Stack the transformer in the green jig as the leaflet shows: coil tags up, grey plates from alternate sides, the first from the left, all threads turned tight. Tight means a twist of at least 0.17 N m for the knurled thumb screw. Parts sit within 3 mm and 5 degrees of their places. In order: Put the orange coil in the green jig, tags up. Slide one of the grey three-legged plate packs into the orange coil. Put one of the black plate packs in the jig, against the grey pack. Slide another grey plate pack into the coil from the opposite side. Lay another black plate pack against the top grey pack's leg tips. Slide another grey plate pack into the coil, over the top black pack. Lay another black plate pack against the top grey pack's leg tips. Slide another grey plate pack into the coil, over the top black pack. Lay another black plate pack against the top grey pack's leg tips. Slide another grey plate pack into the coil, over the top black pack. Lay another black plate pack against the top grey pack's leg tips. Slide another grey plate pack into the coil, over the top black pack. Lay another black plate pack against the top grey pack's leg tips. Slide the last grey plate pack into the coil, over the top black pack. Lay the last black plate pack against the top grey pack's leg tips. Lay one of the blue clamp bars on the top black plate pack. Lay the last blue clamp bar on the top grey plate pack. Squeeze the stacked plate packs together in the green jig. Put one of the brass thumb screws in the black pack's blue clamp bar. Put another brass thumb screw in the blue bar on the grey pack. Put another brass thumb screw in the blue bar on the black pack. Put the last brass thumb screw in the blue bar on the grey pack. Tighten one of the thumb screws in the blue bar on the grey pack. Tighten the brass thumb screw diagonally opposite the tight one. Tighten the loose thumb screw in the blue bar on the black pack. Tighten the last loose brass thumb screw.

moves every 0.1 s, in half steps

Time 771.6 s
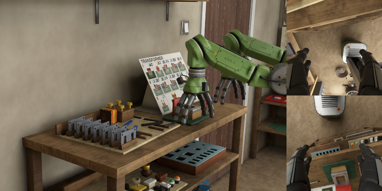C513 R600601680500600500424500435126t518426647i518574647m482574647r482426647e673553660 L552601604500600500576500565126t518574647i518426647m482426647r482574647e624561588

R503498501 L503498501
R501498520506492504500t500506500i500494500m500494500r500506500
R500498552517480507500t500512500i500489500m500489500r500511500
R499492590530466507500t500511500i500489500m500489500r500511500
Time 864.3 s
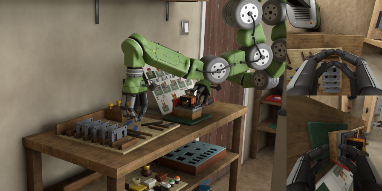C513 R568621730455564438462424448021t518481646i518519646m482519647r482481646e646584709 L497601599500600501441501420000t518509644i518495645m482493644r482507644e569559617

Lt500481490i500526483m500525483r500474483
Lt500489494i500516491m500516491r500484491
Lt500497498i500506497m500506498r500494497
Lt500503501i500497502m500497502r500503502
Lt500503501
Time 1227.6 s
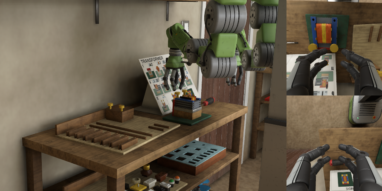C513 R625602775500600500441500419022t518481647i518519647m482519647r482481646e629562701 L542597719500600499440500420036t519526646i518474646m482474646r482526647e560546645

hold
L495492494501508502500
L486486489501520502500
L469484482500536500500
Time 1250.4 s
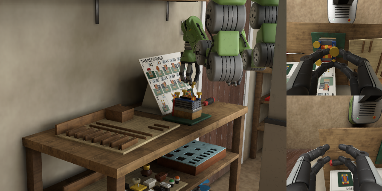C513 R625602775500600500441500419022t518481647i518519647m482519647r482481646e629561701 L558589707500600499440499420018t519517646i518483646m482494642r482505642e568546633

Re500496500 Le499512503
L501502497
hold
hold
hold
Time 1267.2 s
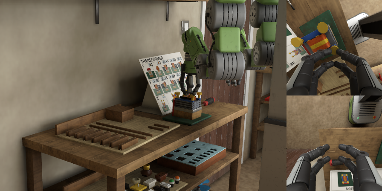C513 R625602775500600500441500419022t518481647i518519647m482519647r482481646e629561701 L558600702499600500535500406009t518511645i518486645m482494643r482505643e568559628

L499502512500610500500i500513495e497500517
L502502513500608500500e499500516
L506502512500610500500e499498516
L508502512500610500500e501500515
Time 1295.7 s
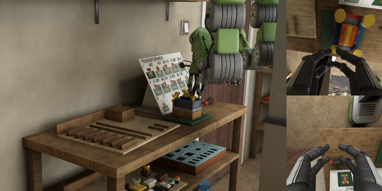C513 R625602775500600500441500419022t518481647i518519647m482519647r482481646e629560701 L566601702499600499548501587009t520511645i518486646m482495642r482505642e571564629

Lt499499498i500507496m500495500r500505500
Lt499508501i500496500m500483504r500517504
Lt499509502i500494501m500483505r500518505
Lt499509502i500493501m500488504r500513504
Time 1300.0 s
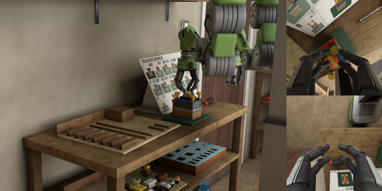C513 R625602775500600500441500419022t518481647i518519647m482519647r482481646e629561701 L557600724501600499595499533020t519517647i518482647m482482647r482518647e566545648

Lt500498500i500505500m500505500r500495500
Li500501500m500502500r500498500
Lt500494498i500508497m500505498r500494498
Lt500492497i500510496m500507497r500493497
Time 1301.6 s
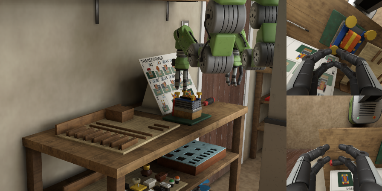C513 R625602775500600500441500419022t518481647i518519647m482519647r482481646e629561701 L551600730499600500474499404009t519511646i518486646m482494643r482506643e563552655

L507502510500606500500
L509502509500606500500
L512502505500606500500
L513502503501606502500
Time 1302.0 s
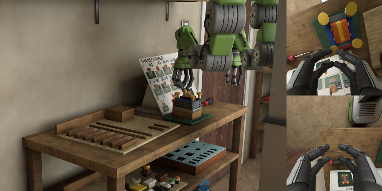C513 R625602775500600500441500419022t518481647i518519647m482519647r482481646e629561701 L553600733500600500412500452009t519511646i518486646m482494643r482506643e564553657

L514502502501608502500
L514502497500606500500
L513502495500604500500
L514502493500606500500
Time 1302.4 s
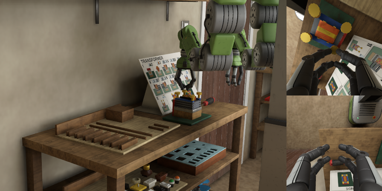C513 R625602775500600500441500419022t518481647i518519647m482519647r482481646e629561701 L556600733500600501405500531009t519511646i518486646m482494643r482506643e565556658

L512502489500608500500
L511502486500606500500
L508502485500606500500
L505502484500606500500
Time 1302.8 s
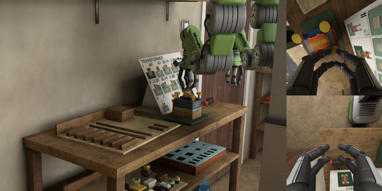C513 R625602775500600500441500419022t518481647i518519647m482519647r482481646e629561701 L559600731500600501457500590009t519511646i518486646m482494643r482506643e566560657

L503502480500606500500
L500502482500606500500e501506488
L497502481500606500500e499502489
L494502483500606500500
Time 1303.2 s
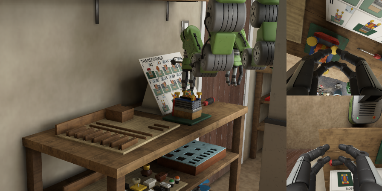C513 R625602775500600500441500419022t518481647i518519647m482519647r482481646e629560701 L559600727501600500535499594009t519511646i518486646m482494643r482506643e566562654

L494502488500578500500
L496502493500534500500
hold
hold
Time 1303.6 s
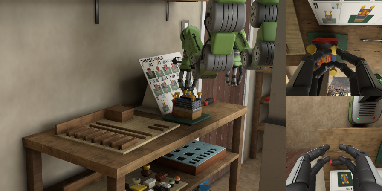C513 R625602775500600500441500419022t518481647i518519647m482519647r482481646e629560701 L559600726500600500558499582009t519511646i518486646m482494643r482506643e566563654

L499494498499500498500t500492496
L499488498499492498500t500496498i500510496m500501499r500499499
L501486497501454502500t500503500i500500499m500493502r500507502
L500488496502414504500t500507500i500494500m500487503r500513503
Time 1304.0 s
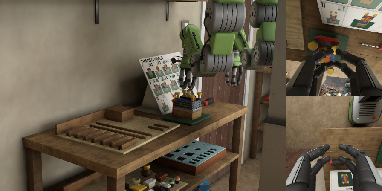C513 R624602776500600500441500419022t518481647i518519647m482519647r482481646e629560701 L558599726500600500537500593006t519512645i518489644m482490644r482509644e566561654

L501498493501396502500t500510502r500512503
L500498496502392499500i500493502
L500498496502392499500m500497501
L498500496500392500500
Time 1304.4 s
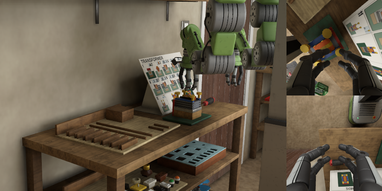C513 R625602775500600500441500419022t518481647i518519647m482519647r482481646e629560701 L558598726500600501456499590023t519520647i518481647m482481646r482519647e566558652

L498500496500394500500
L500498496500394500500
L500498496500394500500
L500498496501394502500
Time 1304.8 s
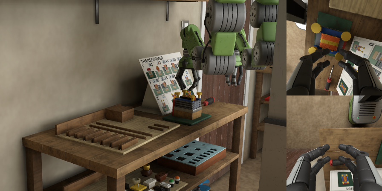C513 R625602775500600500441500419022t518481647i518519647m482519647r482481646e629560701 L558599726499600500404499530023t519520647i518481647m482481647r482519647e567554650

L500498496503394501500
L500498496502394499500
L500498496500392500500
L498498496500392500500
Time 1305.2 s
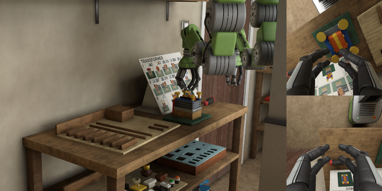C513 R625602775500600500441500419022t518481647i518519647m482519647r482481646e629560701 L558598725498600500413498450023t519520647i518481647m482481647r482519647e567549649

L499498498502394499500
L500500496502394499500
L500500496500394500500
L500498496500394500500e499492503
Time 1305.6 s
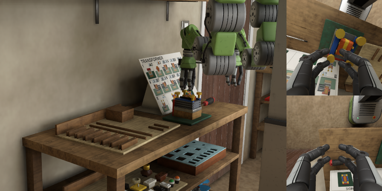C513 R625602775500600500441500419022t518481647i518519647m482519647r482481646e629560701 L558599725499600499477499403023t519520647i518481647m482481647r482519647e567544649

L498496496501394502500
L498498496501392502500e498500501
L498498496503392501500e498502501
L500500496502394499500e498504501
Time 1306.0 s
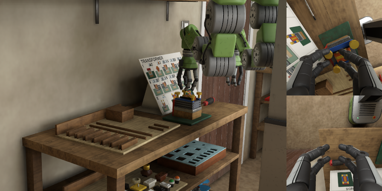C513 R625602775500600500441500419022t518481647i518519647m482519647r482481646e629561701 L557599725499600499556500417023t519520647i518481647m482481647r482519647e567544649

L500496496502394499500e498500501
L499498494500394500500e498500501
L498498496500392500500e498498501
L498500496501392502500e498500501
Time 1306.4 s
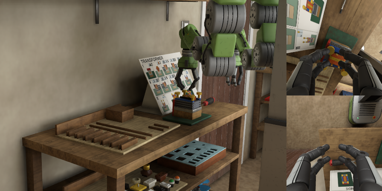C513 R625602775500600500441500419022t518481647i518519647m482519647r482481646e629561701 L557598725500600499599500485023t519520647i518481647m482481647r482519647e566544649

L500500496501394502500e499498498
L501500497502402499500e499502498
L501506497502438499500
L500512496
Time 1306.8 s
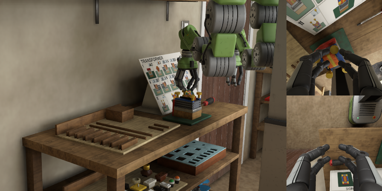C513 R625602775500600500441500419022t518481647i518519647m482519647r482481646e629561701 L557600725501600500591500541023t519520647i518481647m482481647r482519647e566544648

L501508497
L501502497
hold
hold
Lt500495500i500506500m500505500r500495500
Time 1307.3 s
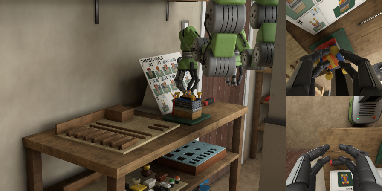C513 R625602775500600500441500419022t518481647i518519647m482519647r482481646e629561701 L557600725501600500591500541023t519520647i518481647m482481647r482519647e566545648

hold
Lt500495500i500506500m500505500r500495500
Lt500498499i500504498m500502499r500498499
Lt500494498i500510496m500508497r500493497
Lm500507497
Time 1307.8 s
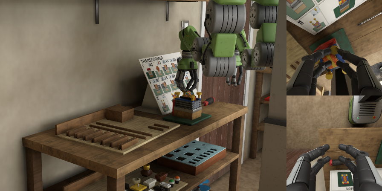C513 R625602775500600500441500419022t518481647i518519647m482519647r482481646e629561701 L557600725500600500591500541013t519514646i518485646m482487646r482513645e566545648

L498500496500524500500t500494498i500510497m500507498r500493498
L491502496500568500500t500496498i500510496m500505498r500495498
L487502496500598500500t500495498i500512496m500505498r500495498
L486502498500606500500t500494497i500513495m500505498r500495498
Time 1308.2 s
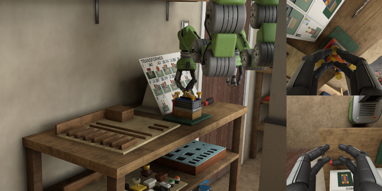C513 R625602775500600500441500419022t518481647i518519647m482519647r482481646e629561701 L555600724500600500600500509009t519512645i518487646m482493644r482507644e565547648

L487500502500608500500t500493497i500514494m500506497r500494497
L489502505500610500500t500492497i500515494m500507497r500493497
L490502507500610500500t500491496i500516493r500492496
L494500510500608500500
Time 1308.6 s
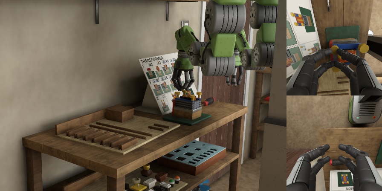C513 R625602775500600500441500419022t518481647i518519647m482519647r482481646e629561701 L552600726500600500567500426009t519512645i518487646m482494643r482506643e564550650

L495500512498608501500
L499500512500610500500
L502500513500610500500
L505500511500608500500
